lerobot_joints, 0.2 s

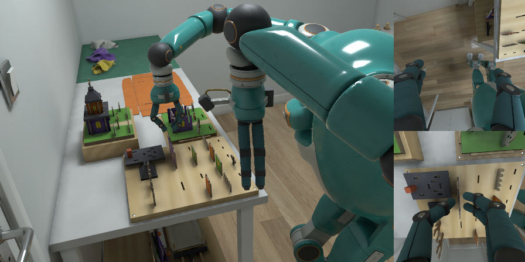R joints 115 58 -89 93 -77 80 45, 529 -142 111, 0 0 -100, -97 -24 0, 14, tips 0 -16 146, 12 15 147, -12 15 146. L joints 91 101 -34 127 -58 107 -32, 329 308 272, 0 0 -100, 0 -100 0, 126, tips 0 75 145, 12 -74 147, -12 -74 147. Torso joints 427. Base. Camera 392 857 631, 4 -88 -48, -100 -1 -7
{"right_j1.pos": 114.9, "right_j2.pos": 57.6, "right_j3.pos": -88.7, "right_j4.pos": 93.3, "right_j5.pos": -77.3, "right_j6.pos": 80.5, "right_j7.pos": 44.6, "right_grip.pos": 11, "right_thumb_x.pos": 0.0, "right_thumb_y.pos": -15.8, "right_thumb_z.pos": 145.7, "right_index_x.pos": 11.5, "right_index_y.pos": 14.8, "right_index_z.pos": 146.7, "right_middle_x.pos": -11.5, "right_middle_y.pos": 14.8, "right_middle_z.pos": 146.3, "left_j1.pos": 91.4, "left_j2.pos": 100.6, "left_j3.pos": -34.4, "left_j4.pos": 126.6, "left_j5.pos": -57.6, "left_j6.pos": 106.9, "left_j7.pos": -31.7, "left_grip.pos": 100, "left_thumb_x.pos": 0.0, "left_thumb_y.pos": 75.1, "left_thumb_z.pos": 145.4, "left_index_x.pos": 11.5, "left_index_y.pos": -74.0, "left_index_z.pos": 146.6, "left_middle_x.pos": -11.5, "left_middle_y.pos": -74.0, "left_middle_z.pos": 146.6, "t1.pos": 426.8, "forward.pos": 0.0, "left.pos": 0.0, "turn_left.pos": 0.0}

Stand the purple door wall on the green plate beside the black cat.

{"right_j1.pos": 114.4, "right_j2.pos": 55.3, "right_j3.pos": -88.7, "right_j4.pos": 92.7, "right_j5.pos": -77.9, "right_j6.pos": 79.6, "right_j7.pos": 46.3, "right_grip.pos": 11, "right_thumb_x.pos": 0.0, "right_thumb_y.pos": -15.8, "right_thumb_z.pos": 145.7, "right_index_x.pos": 11.5, "right_index_y.pos": 14.9, "right_index_z.pos": 146.7, "right_middle_x.pos": -11.5, "right_middle_y.pos": 14.2, "right_middle_z.pos": 146.2, "left_j1.pos": 91.4, "left_j2.pos": 100.6, "left_j3.pos": -34.4, "left_j4.pos": 126.6, "left_j5.pos": -57.5, "left_j6.pos": 106.9, "left_j7.pos": -31.6, "left_grip.pos": 100, "left_thumb_x.pos": 0.0, "left_thumb_y.pos": 75.1, "left_thumb_z.pos": 145.4, "left_index_x.pos": 11.5, "left_index_y.pos": -74.0, "left_index_z.pos": 146.6, "left_middle_x.pos": -11.5, "left_middle_y.pos": -74.0, "left_middle_z.pos": 146.5, "t1.pos": 426.8, "forward.pos": -0.1, "left.pos": -0.3, "turn_left.pos": 0.0}
